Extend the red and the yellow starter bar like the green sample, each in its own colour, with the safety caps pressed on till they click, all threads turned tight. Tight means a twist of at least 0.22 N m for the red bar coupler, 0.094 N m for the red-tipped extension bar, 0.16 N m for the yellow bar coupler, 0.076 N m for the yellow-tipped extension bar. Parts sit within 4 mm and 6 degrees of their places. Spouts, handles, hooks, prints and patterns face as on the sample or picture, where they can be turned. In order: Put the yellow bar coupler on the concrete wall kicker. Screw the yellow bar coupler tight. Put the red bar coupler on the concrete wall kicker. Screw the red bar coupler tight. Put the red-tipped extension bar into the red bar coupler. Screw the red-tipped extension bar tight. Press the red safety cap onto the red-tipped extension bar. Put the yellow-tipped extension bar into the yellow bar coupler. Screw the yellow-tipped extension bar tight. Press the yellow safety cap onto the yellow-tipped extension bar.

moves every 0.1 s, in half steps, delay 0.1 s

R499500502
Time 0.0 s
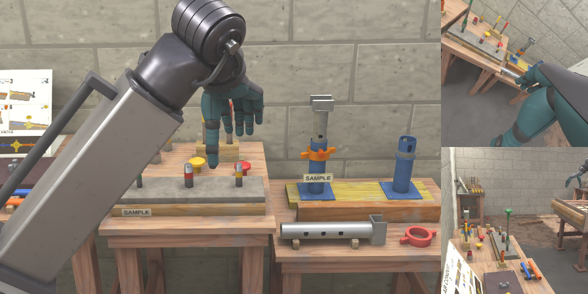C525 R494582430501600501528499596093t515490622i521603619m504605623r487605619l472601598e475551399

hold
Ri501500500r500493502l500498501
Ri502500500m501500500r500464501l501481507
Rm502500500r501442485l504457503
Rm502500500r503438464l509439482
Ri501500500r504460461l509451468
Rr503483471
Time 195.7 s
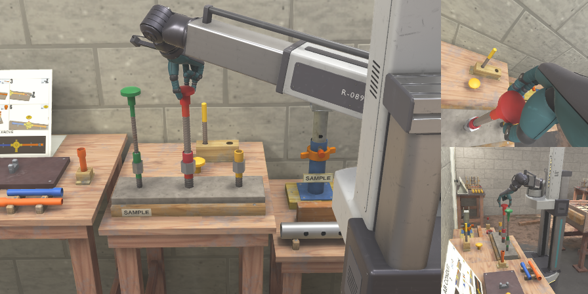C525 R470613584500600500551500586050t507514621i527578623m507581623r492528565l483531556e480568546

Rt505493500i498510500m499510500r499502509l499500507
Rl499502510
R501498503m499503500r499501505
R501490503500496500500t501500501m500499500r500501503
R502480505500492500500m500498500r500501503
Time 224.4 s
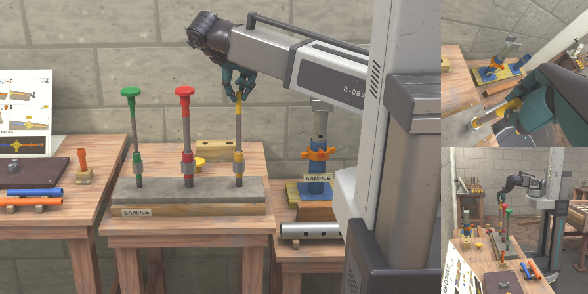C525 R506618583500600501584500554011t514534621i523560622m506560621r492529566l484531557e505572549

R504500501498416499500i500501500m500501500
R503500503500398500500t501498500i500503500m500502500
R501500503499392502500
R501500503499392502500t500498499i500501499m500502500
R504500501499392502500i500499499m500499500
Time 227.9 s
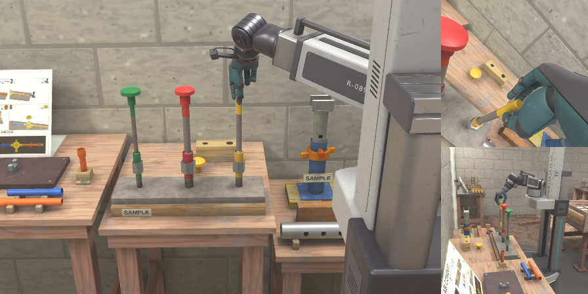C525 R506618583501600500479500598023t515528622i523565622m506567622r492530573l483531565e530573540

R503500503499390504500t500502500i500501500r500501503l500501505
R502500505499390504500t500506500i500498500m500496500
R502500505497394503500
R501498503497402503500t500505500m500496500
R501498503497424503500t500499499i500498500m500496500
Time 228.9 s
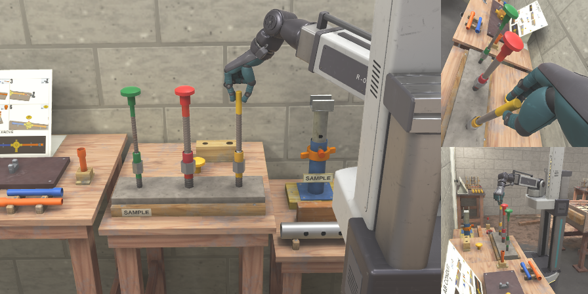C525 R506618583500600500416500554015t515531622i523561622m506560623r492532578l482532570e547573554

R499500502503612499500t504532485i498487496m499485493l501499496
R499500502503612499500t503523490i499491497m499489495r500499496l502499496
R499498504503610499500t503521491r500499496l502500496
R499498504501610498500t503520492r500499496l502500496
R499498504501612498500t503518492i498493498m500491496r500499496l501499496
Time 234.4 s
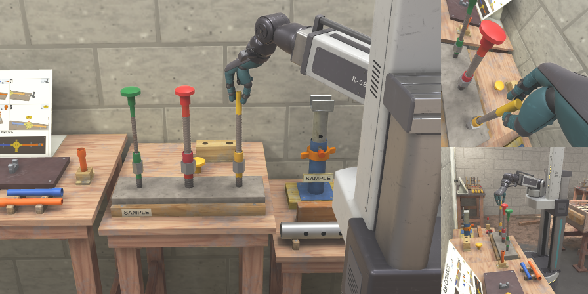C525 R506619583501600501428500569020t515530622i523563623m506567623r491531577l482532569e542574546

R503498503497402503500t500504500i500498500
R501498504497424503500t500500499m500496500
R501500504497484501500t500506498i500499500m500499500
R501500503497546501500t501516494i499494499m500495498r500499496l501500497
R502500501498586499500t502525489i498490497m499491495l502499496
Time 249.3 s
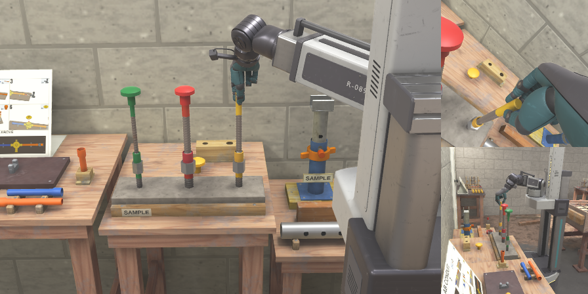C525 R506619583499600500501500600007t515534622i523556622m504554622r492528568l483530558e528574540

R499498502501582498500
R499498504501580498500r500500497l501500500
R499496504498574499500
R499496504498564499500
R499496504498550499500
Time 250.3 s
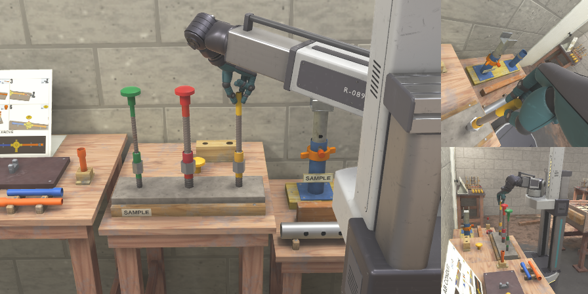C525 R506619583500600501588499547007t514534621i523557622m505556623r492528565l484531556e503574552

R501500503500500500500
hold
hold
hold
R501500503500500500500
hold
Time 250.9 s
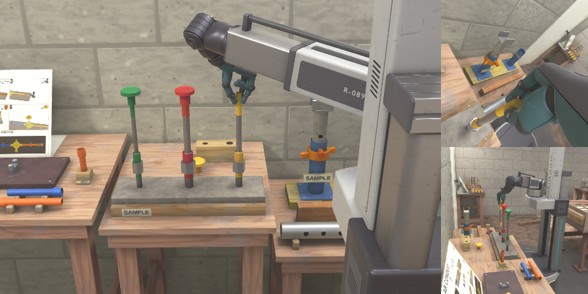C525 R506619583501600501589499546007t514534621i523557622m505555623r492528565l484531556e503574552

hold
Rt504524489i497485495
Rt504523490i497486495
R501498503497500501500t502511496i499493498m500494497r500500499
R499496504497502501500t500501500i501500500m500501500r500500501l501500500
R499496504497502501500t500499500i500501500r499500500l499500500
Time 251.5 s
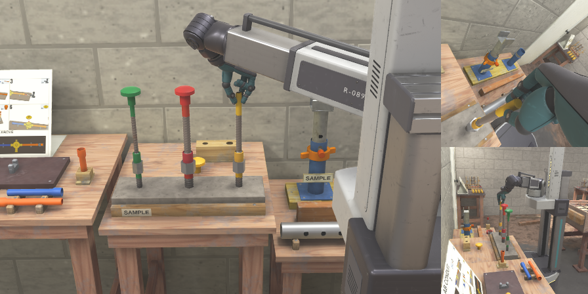C525 R507619583501600501589499546008t514533622i523557622m505556623r492528565l484531556e503574552

R499498504497502501500i500501500r500500499l499500500
R501498504498502499500i500501500m500500499r500500499l500500501
R501498504498502499500t501499499i500501499m500500499l501500500
R501498503500504500500t501495499i500508500m500505499r500500501l501500502
Rt501496500m501508499r500500503l500501505
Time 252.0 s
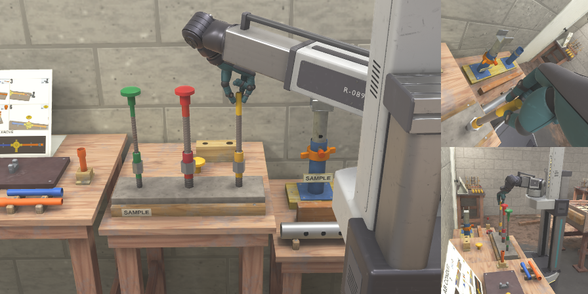C525 R506619583501600501590499543014t515531621i524561622m505560623r492528565l483531556e502573553

R501500503497484501500i500507501m501509499r499502507l500500506
R501500503497454501500m501504500r499502507l499501509
R504500501499426502500t500500501r499501505l499500505
R504500501500408500500i500499500r500501503
R504500501500400500500t500501500i500498500m500499500r500501503l500501502
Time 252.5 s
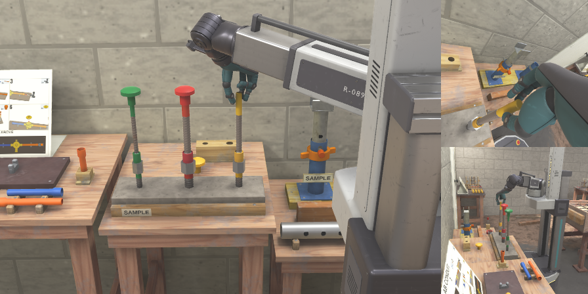C525 R506619583500600500568500573024t515528622i524568623m506567623r491530574l482531565e507573547

R504500501499398502500r500501503l500501502
R504500501499398502500r500501503l500501505
R502500501499398502500
R501500503499398502500
R503500503499398504500i500501500m500501500
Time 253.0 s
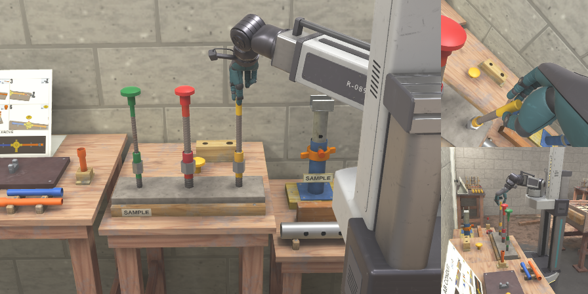C525 R506619583501600500482500598022t515529622i524566623m506566623r492531578l482532569e530574540

R503500503499398504500t500503500i500497500m500497500
R503498503499398504500t500504500i500496500m500496500
R503498503501406504500t500504500
R503498503499416504500t500499500i500496499m500496500
R503500503499444502500i500496499m500496500
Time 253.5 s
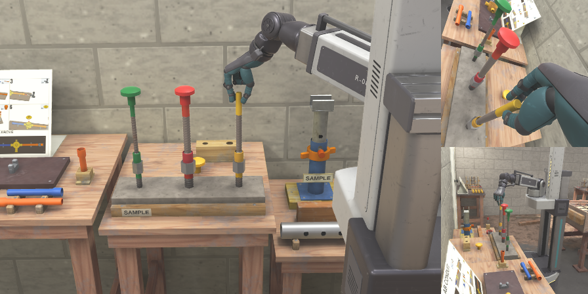C525 R506619583500600501413500549016t516531622i524562623m506563623r492531578l482532570e546574552

R502500505499480502500t499499500m500496500
R501500503499506502500i500499500m500496500
R502500501497518501500m500496500
R502500501498522499500m500496500
R501500503500522500500i500499500m500496500
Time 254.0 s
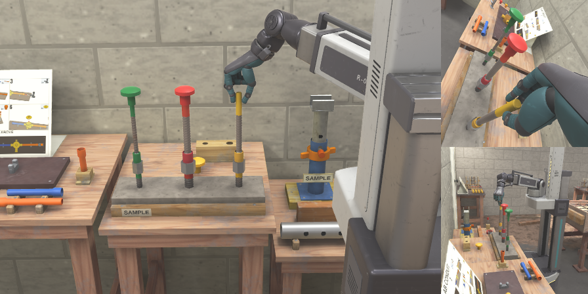C525 R506619583500600500410500543013t515530622i524559622m506557623r492531578l482532570e547574555

R501498503500516500500i500497499m500501500
Ri500496499
R504500501i500496499
Rt500504499i500506501m500499499
Rt501512497i499502501m500494498r500499498l501500499
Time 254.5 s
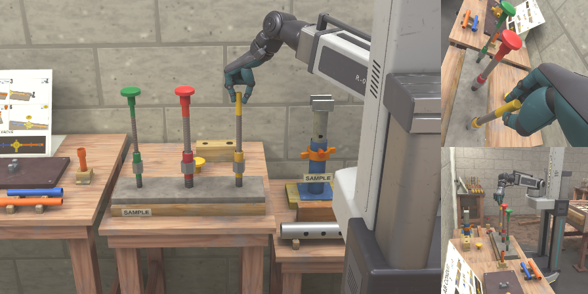C525 R506619583500600500413500550012t515530622i524557622m506557623r492531578l482532570e547574554

Rt502515496i499500500m500493498r500499496l502499496
R501500503500506500500m499493497
R501500503500528500500t501513496i499496499m499492497r500499496l502499496
R501500503500550500500t501515495i499495499m499491496r500499496l501499496
R499500502501568498500t501518493i499494498m500490495r500499496l501499496
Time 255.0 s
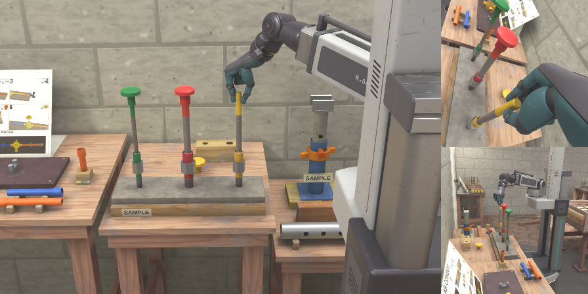C525 R506619583500600500421500561009t515533622i523559622m506556623r492530574l483531565e546574552

R501500503503580499500t502521492i499493498m500489495r500499496l501499496
R501498503502584501500t502523490i499493498m499488494r500499496l501500497
R499498502502584501500t503526488i498492497m498487493r500499496
R499500502501584498500t503527487i498491497m498486492r500499496l500501498
R499498502501584498500t504526488m499486493r500499496
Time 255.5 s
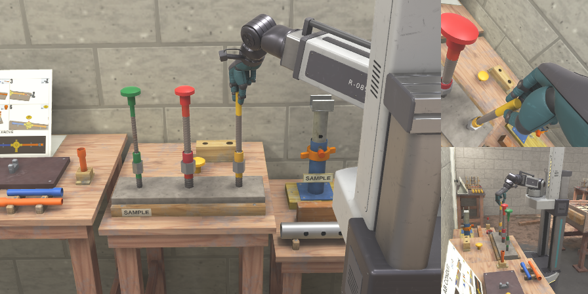C525 R506619583500600500480500598007t514534622i523558622m505555622r492529569l484530560e535574541

R499498504503584499500i499490497r500500496l500501498
R501498504503584499500
R501496504501584498500i498489496m503493496
R499496504501582498500t504525488r500500497
R498496506501574498500
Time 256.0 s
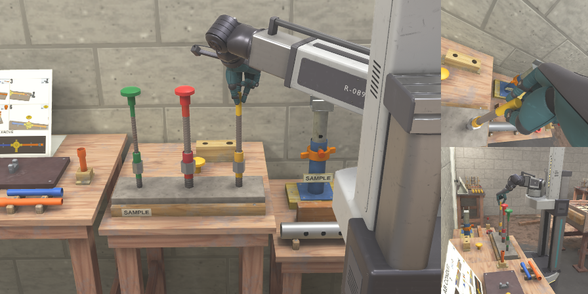C525 R506619583500600501559500581005t514536621i523559622m504551621r492528565l483531557e512574543

R498496506500562500500
R500496506500548500500
R499496508500538500500t503523489i498486496
R499496508500528500500
R499496508500518500500
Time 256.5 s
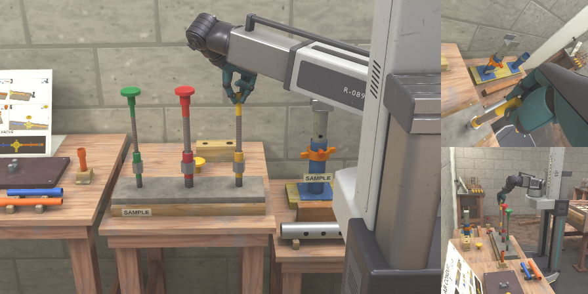C525 R506619583500600500586500551005t515536621i523560622m505552621r492528564l483531556e504574550

hold
hold
R501500503
hold
hold
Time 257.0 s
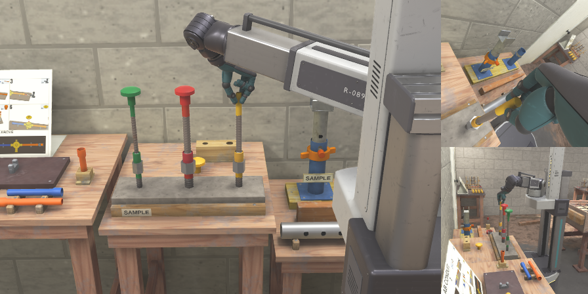C525 R506619583500600501588499547004t515536621i524559622m505551621r492528564l483531556e503574552

hold
R501500503t501523489m501492496
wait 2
R501500504m499493496
hold
Rt500517493i498490497m500495498
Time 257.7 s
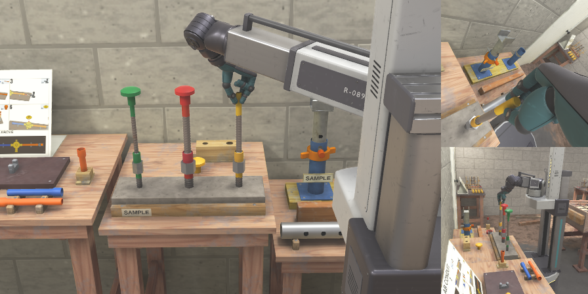C525 R507619582501600500588499547005t516536621i524559622m506551621r492528564l483531556e503574551

R500498506500502500500t500505498i500497499m501499499r500500499
R499496508500504500500t501499500i500501500m501500500r499500500
R499496510m500501500r499500500
R499496510499504502500t500499500i499501500r500500499
R499498508m501501499r500500499
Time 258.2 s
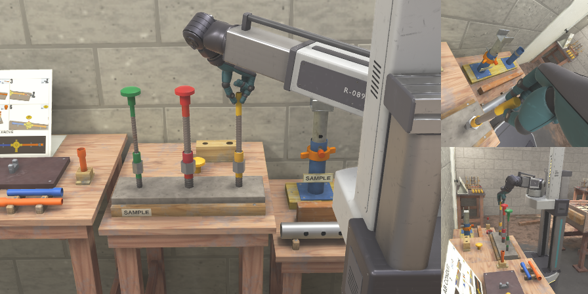C525 R506619583501600500589499545009t515534622i524561622m506554622r492528565l483531557e502573553

R499498508500502500500t501497500i500503501m501502499
Rt501494500i500506501m501509499r500500503l500500502
R499500504t501489500i500508500m500514499r500501506l499500509
Rt500492500i500507500m500515499l500500507
Rt499496500m500509500r499502509l499501509
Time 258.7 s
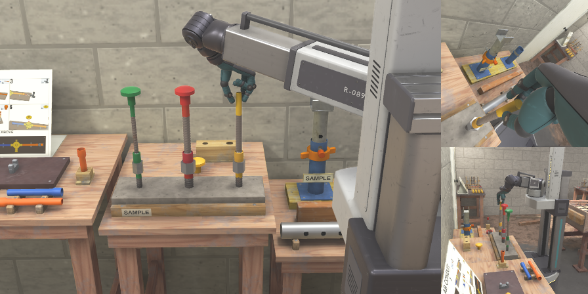C525 R506619584501600500590499543023t516527622i524567623m507564622r492528567l483531559e502573553

R504498501t499500500m500502501l500501506
Rm500498501r499502505l500501506
hold
R504498501r500501501
hold
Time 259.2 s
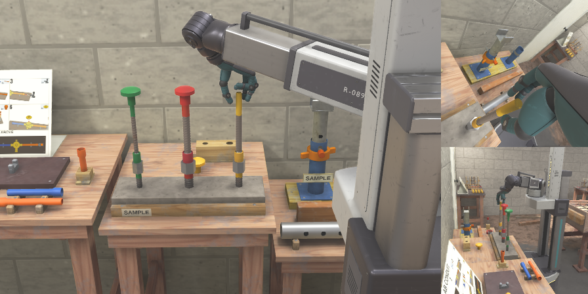C525 R506619583501600500590499544033t515524622i524571623m507571623r491531577l482532569e502573553

Rl500501501
hold
Ri499498500
R501500503500482500500t500503500i499495500m500497500
R501500503500454500500t500504500m500496500
R504500501499428502500t500504500i500497500m500496500
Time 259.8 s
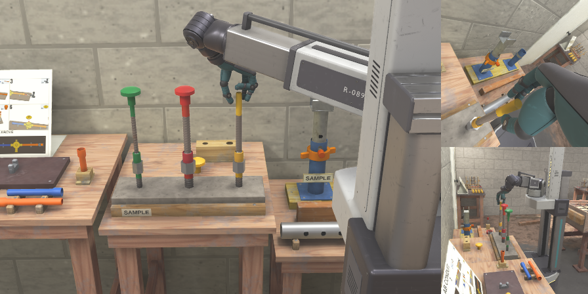C525 R506619583501600500586499552029t515525622i523568623m507570623r491532578l482532570e503573552

R504500501499410502500i500497500m499499500
R503500503499402502500t501511497i500493498m499495498r500499497l501499498
R503500503499400502500t500501500i501500500m500499500r500499500l500500501
R504500501501398503500i500502500
R504500501501398503500r500500501
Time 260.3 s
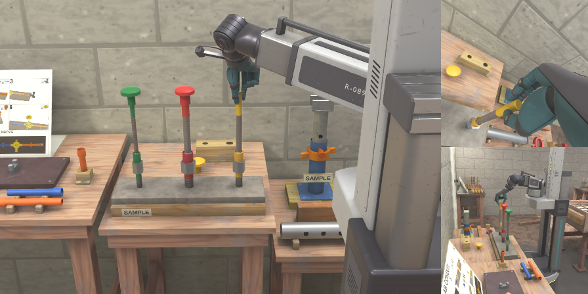C525 R506619583501600500510500600020t515531621i524565623m506566622r492531578l482532570e526574540

R503500503499398502500
R503500503499400502500
R503498503499400504500t500503500i500496499m500497500l501500500
R503498503499398504500t500504500i500495499m500496500
R503498503499406504500t500504500i500496500m500496500
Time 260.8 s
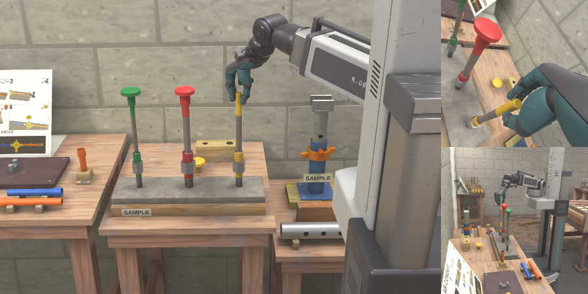C525 R506619583501600500434501575019t515530622i523564623m507565623r492531578l482532570e541574545

R503498503499418504500t500504500m500496500
R501498503499444504500t500499500i500499500m500496500
R501500504499480502500i500497499m500496500
R501500503500506500500i500497499m500496500
R503500503500518500500i500499500m500495500
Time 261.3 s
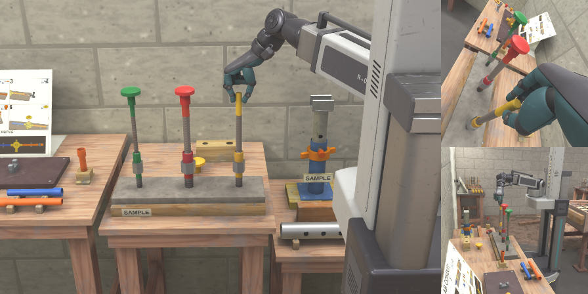C525 R506619583500600501406500535013t516531622i523560622m507558623r492531578l482532570e548574557

R503500503499522502500m500495500
R502500501499522502500m500501500
R502500501500516500500i500498500
Ri500496499
Ri500496499
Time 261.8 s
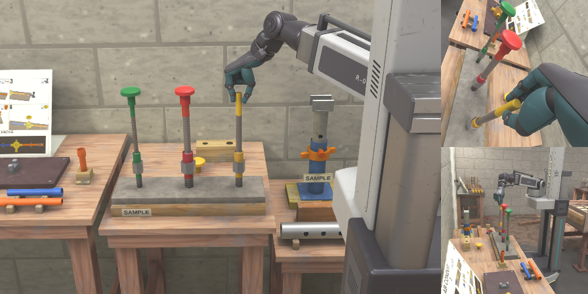C525 R506619583499600501413499550013t515530622i524559622m507558623r492531578l482532570e547574553

Rt500502500i500501500m500499500
Rt501510497i499497499m499495498r500500498l501500499
R504500501498516499500t501514496i499495499m499493497r500499496l501499496
R503500503498540499500t501514496i499493498m499493497l502499496
R501498503500560500500t501515495i498491498m500492497r500499496l502499496
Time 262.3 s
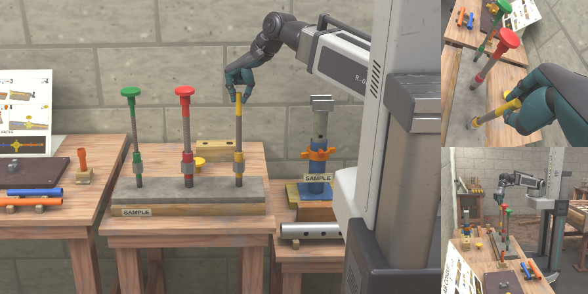C525 R506619583500600500421500561009t515533622i524558622m506557623r492530575l483531567e546574551

R502500501503574499500t502517493i498490497m500491496r500499496l502500496
R502500501503580499500t502520491i498489496m499490495r500499496l501499496
R501498503500582500500t503523490i498489496m499489494r500499496l501499496
R501498503500584500500t503524489i497487496m499488494r500499496l500499496
R501498503501584498500r500499496
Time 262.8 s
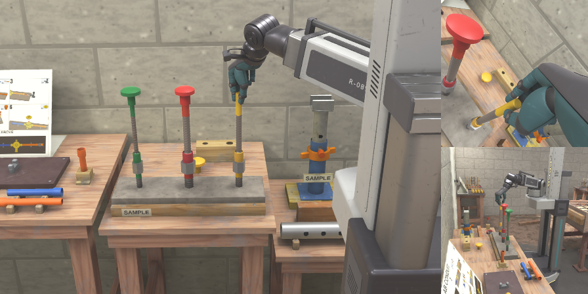C525 R506619583499600500481500598008t515534621i524557622m506556622r492529570l484530561e534574541

R499498502501584498500r500499496
R499498502501582498500r500499496l500501498
R499498502501582498500
R499498502501584498500
R499498502501578498500t504525489r500500497l500501499
